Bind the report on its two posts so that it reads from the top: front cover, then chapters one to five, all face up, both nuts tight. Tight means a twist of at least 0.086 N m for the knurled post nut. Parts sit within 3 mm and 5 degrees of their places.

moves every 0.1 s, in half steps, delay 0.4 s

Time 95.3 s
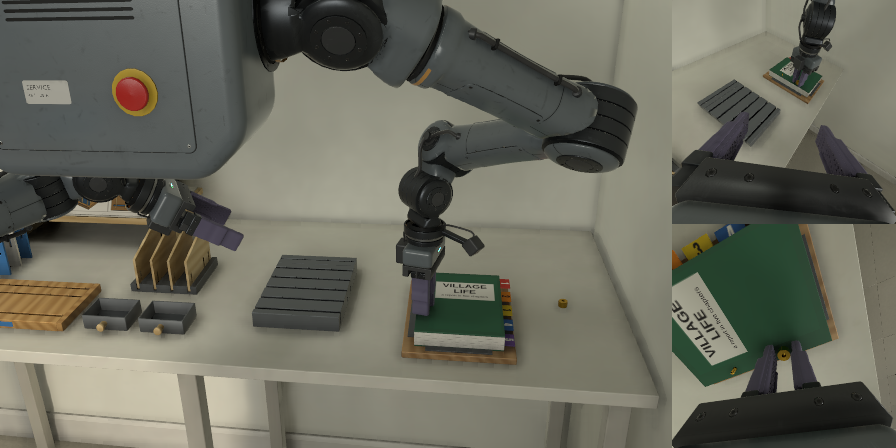C524 R530655507500600500483500401023e574559454 L453609494578556527533500406094e348589419

R500500500500392500500
R500500500500392500500
R500500500500390500500e505486511
R500500500500390500500
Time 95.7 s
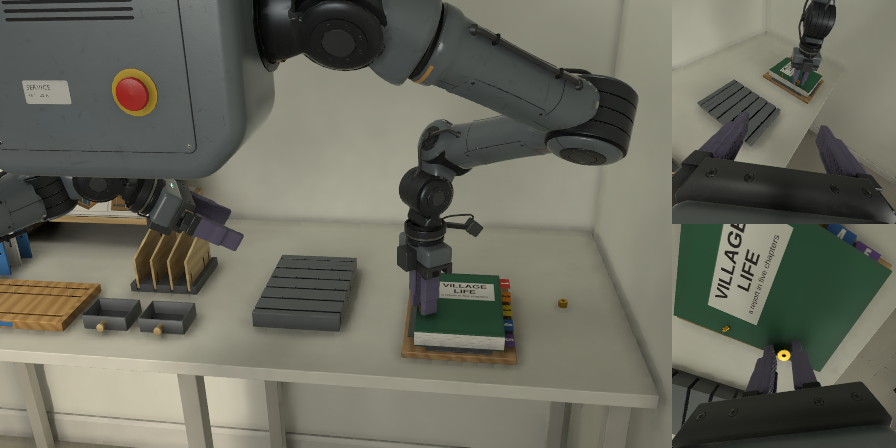C524 R530655507500600500562500422023e575557455 L453609494578556527533500406094e348589419

R500500500500392500500
R500500500500390500500
R500500500500390500500
R500500500500392500500
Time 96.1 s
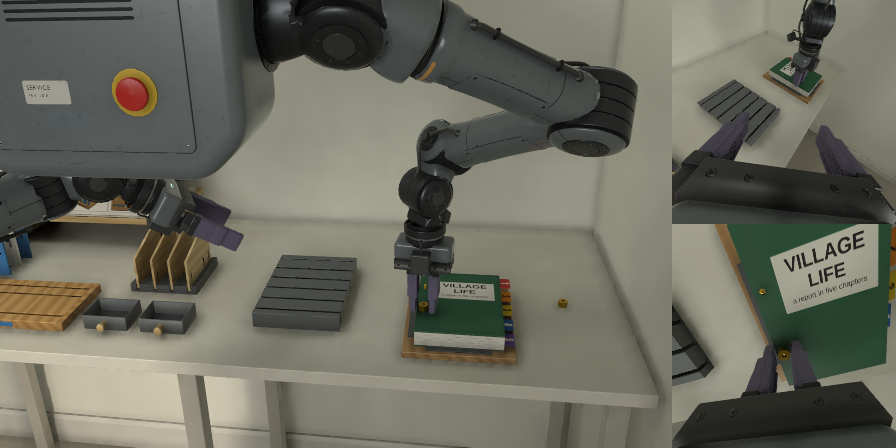C524 R530655507500600500600500493023e575555457 L453609494578556527533500406094e348589419

R500500500500398500486
R500500500500438500500
hold
hold
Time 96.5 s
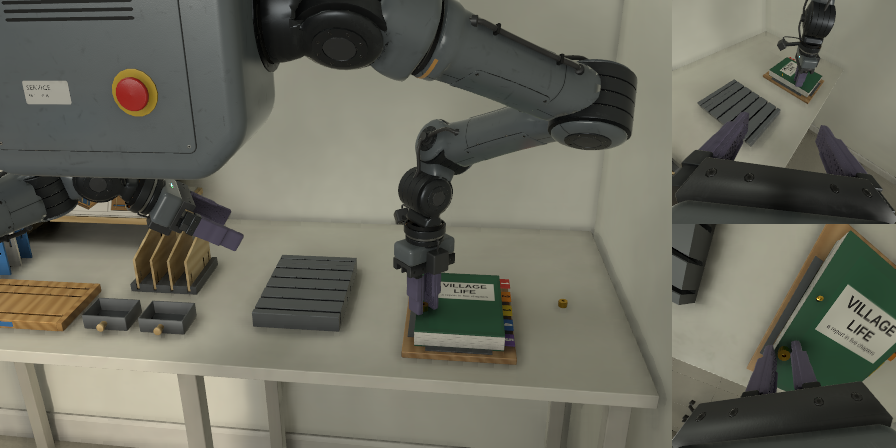C524 R530655507500600500572500570023e576553459 L453609494578556527533500406094e348589419

hold
hold
hold
hold
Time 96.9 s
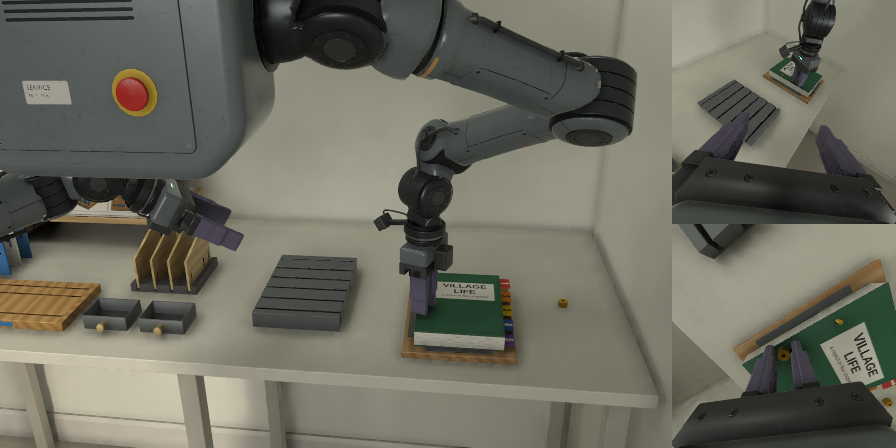C524 R530655507500600500550500586016e576553459 L453609494578556527533500406094e348589419

hold
R502500500
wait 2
R502502500500546500500
R502502500500592500500
R502502500500608500500
R502502498500610500500
R502502498500610500500
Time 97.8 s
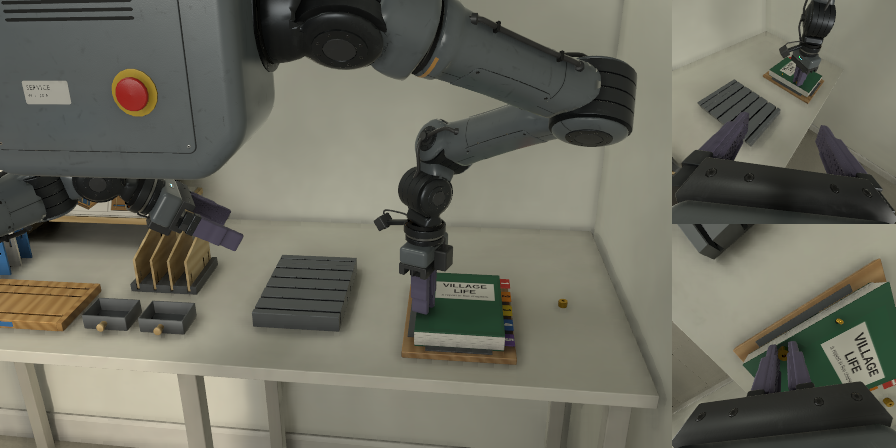C524 R530655507500600500562500578015e576553459 L452609494578556527533500406094e348589419

R502500498500612500500
R502500500500610500500
R500500500500608500500e498502498
R500500500500610500500
